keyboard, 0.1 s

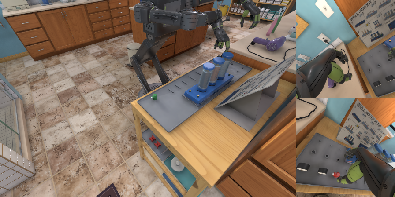R 497 463 945, 2 100 -1, 41 -2 -91, 74, tips 15 2 125, 24 91 126, 6 91 126, -10 40 66, -21 39 60. L 655 331 1010, 2 100 -3, -63 4 78, 41, tips 15 -19 124, 23 -74 126, 6 -75 126, -10 -40 66, -22 -39 60. Base. Camera 1379, -2 70 71, 100 3 0

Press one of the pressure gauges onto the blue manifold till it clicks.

R> d8 f10 w14 k1 q4 L> x1
